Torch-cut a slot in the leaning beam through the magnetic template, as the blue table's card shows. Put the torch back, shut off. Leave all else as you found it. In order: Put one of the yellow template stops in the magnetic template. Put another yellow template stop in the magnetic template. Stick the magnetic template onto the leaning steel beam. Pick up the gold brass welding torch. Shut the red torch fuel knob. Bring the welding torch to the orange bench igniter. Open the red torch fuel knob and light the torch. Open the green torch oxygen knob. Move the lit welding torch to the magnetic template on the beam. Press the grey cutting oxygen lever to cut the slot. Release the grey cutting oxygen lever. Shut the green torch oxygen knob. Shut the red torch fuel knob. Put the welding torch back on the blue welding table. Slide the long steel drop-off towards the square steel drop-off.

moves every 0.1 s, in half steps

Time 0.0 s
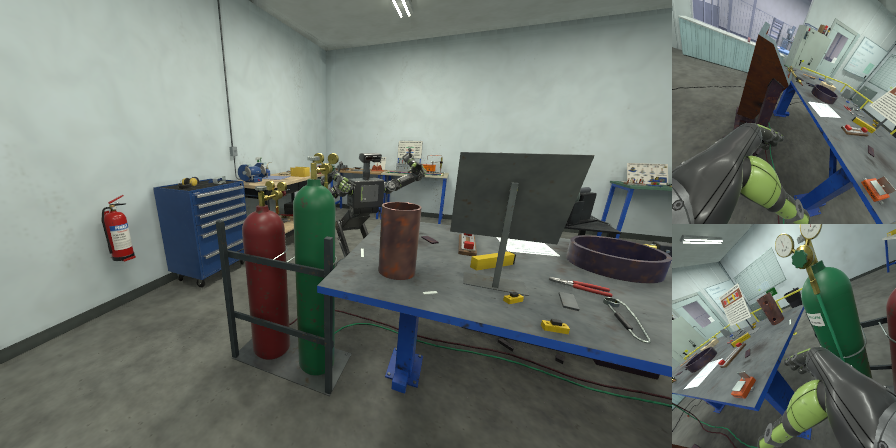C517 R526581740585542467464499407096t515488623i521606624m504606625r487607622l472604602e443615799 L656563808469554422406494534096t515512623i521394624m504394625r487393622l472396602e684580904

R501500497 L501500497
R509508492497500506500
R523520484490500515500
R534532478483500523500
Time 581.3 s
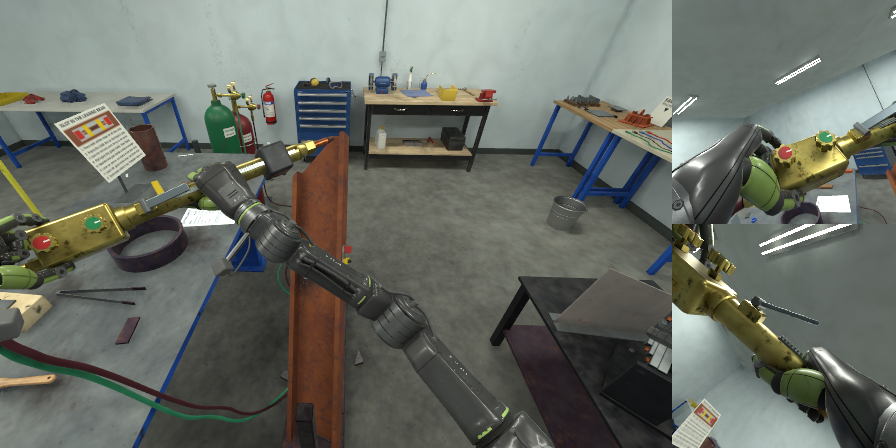C538 R428577378431521569468405496000t577559599i520533582m506528574r492525572l481526574e531633335 L390577329499552585540578452039t517490625i516416626m507455563r490457556l478458551e443603222

R519518493490492502500 L532522483498496502500
R527528492490490503500 L545530479498494502500
R535540491488488504500 L557538475499490504500
R541552492488486502500 L565550474499488504500
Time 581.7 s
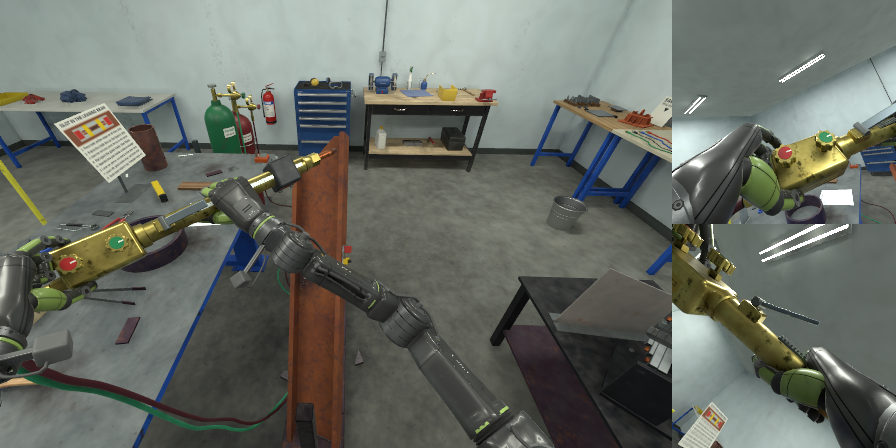C538 R433586376426520564469405494000t577559599i520533582m506528574r492525572l481526574e537642341 L398586325493552585542579455039t517490625i516416626m507455563r490457556l478458551e443596207

R543560493488484502500 L571560473499488504500
R542564494488484504500 L573564473497488505500e518478459
R542568494488484504500 L573564473497486505500t499462491e509488466
R542568494488484502500 L573566473496486503500e496502474
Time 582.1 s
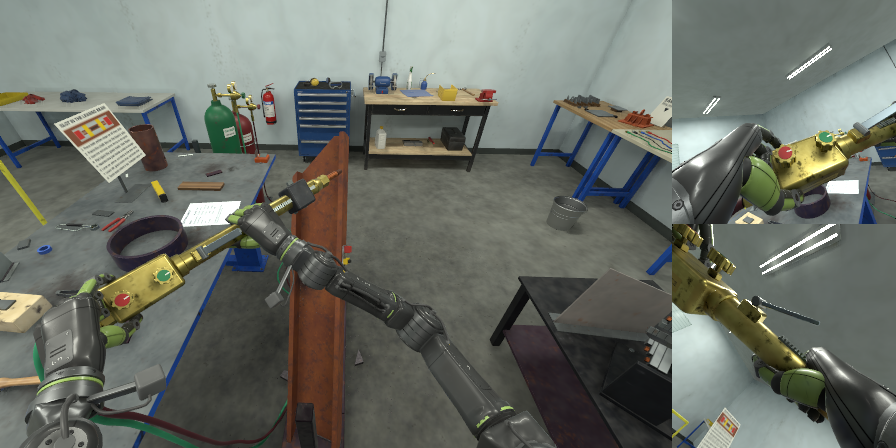C538 R441602375418518555472404491000t577559599i520533582m506528574r492525572l481526574e548657346 L413600320482553583545579459039t517490625i516416626m507455563r490457556l478458551e447591195

R542566494486484500500 L573566473494486503500e487512484
R540568494486484500500 L571566473494486501500e481520495
R538570498483484496500 L571566477493486497500e477522510
R537572504480482491500 L570568483491484493500e478522526
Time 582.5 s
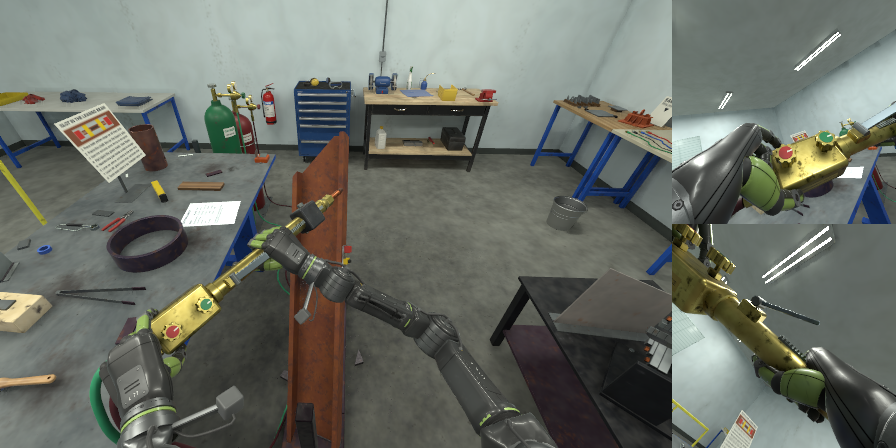C538 R449618373412521543472404491000t577559599i520533582m506528574r492525572l481526574e561668348 L428615315474556579552577463039t517490625i516415626m507455563r490457556l478458551e444594192

R536574509478482485500 L569570489486484490500e482520543
R534576513477482481500 L568568494483484484500e500506555
R533578517474480478500 L568566498483482480500e520488564
R531578519474480476500 L567564500483482478500e533480570
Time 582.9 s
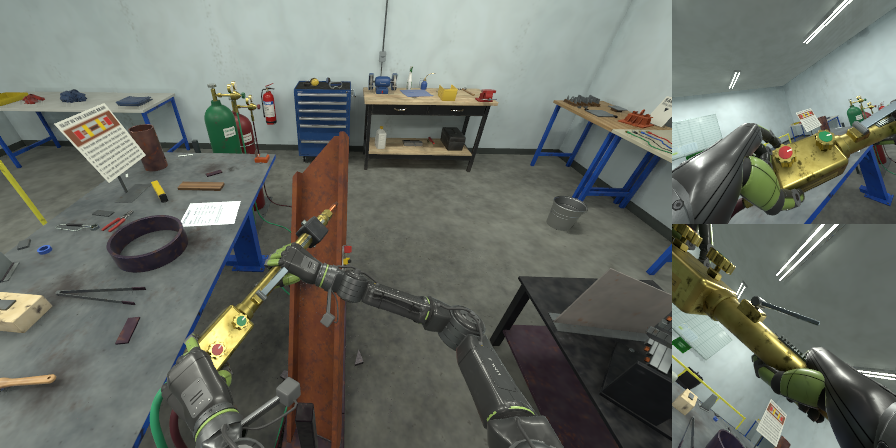C538 R455638375411536527461408494000t577559599i520533582m506528574r492525572l481526574e577665351 L442631316471567569566566464039t518489625i516415626m507455563r490457556l478458551e443595203

R532578521471480472500 L563562502480482475500t497462491i503535492
R532576521471482470500e533400505 L561560505480480473500
R534574523473482470500e514418500 L560558507480480473500
R534578521473482470500e500426498 L555556506480482475500t496464491
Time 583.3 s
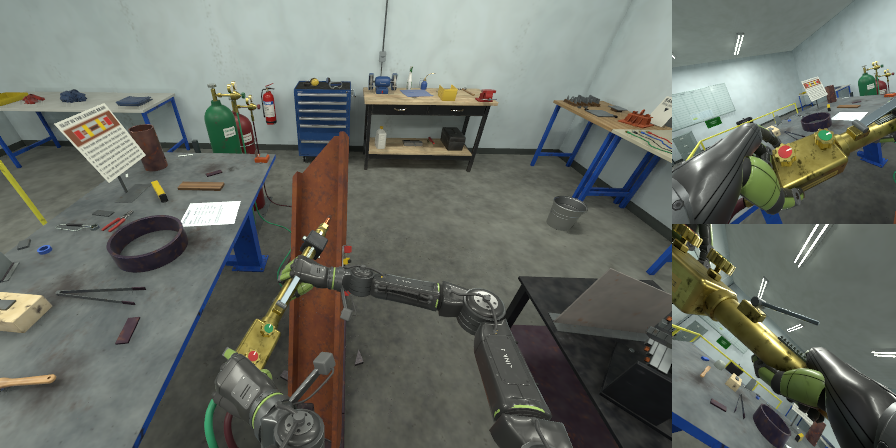C538 R460658377417556508444417497000t577558599i520533582m506528574r492525572l481526574e584650352 L456646318476580555583546468039t518488625i516414625m507455563r490457556l478458551e451592219

R534574521471482470500e486440498 L556554508482482474500
R534576521471482470500e473456498 L556554508482480472500
R536578521473482468500e464468500 L556552508482480472500
R536572521473484470500e459478498 L554548508482482472500
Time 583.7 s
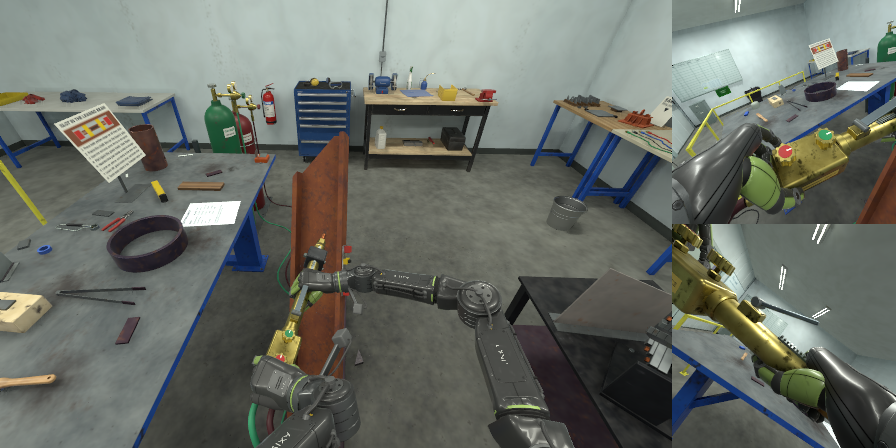C538 R466675378428569490431428497000t577558599i520533582m506528574r492525572l481526574e581643352 L466657321484589543593528477039t519488625i517414625m507455563r490457556l478458551e458595234

R533566519473484472500e452494501 L548546509484484474500e511516533
R531560518476486473500e449506500 L544542507486486478500e512542549
R529548516478488475500e451510499 L537532504487486482500e497554549
R524538514481490479500e453514499 L531526503489488483500t494465491e493554544
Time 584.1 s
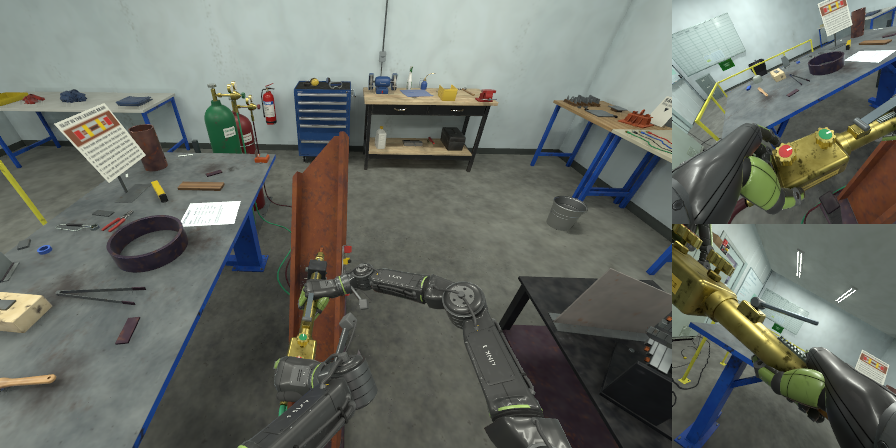C538 R473693380445579473419441493000t577558599i520533582m506528574r492525572l481526574e574644352 L477668325495595531599509488039t519488625i517414625m507455563r490457556l478458551e461603245

R520530513481494483500 L525520502492492485500e495544533
R518520511482496487500 L520514499492494489500e498534525
R514506510486498490500 L511504494495496493500
R507492509489502494500
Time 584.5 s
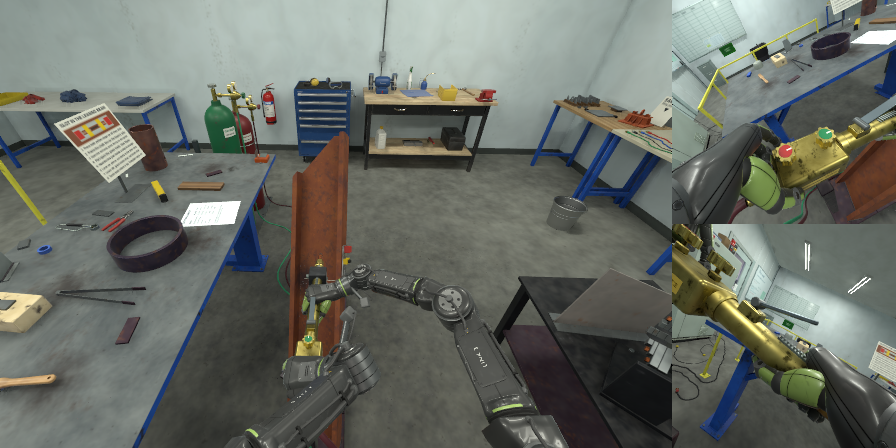C538 R475700380451581468416446491000t577558599i520534582m506528574r492525572l481526574e569647352 L481672326501597526600501492038t519488625i517414625m507455563r490457556l478458551e461610251

R505486509 L500494490
L500492490502502500500
hold
hold
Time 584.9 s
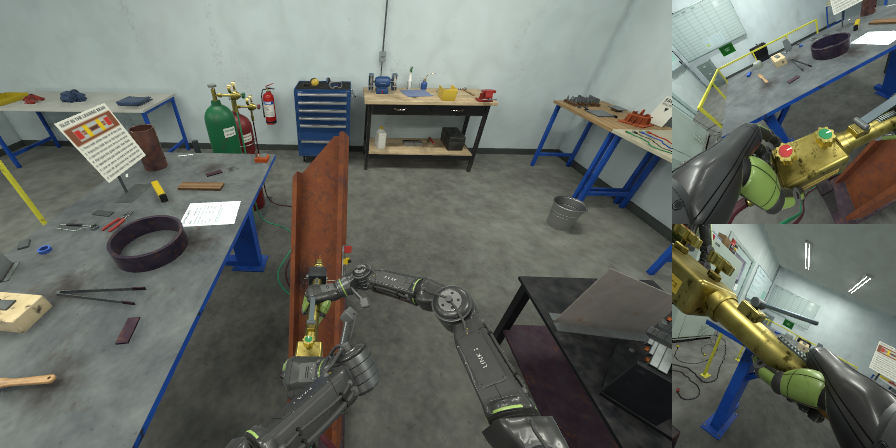C538 R475700380452581468416446491000t577558599i520534582m506528574r492525572l481526574e569647352 L481672326501596526600502492038t519488625i517414625m507455563r490457556l478458551e461610251

hold
hold
Lt493465491 B501501500
B504503500
